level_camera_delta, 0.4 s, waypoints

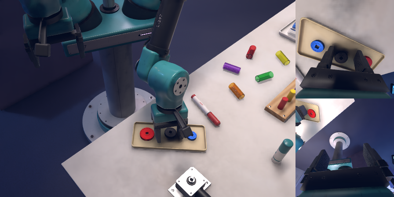R -212 425 501, 0 100 0, -95 0 -32, 94. L 61 690 451, 4 97 -23, -98 -1 -19, 57. Camera 1510, 0 76 65, 100 0 0

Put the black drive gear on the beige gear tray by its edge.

L499435514
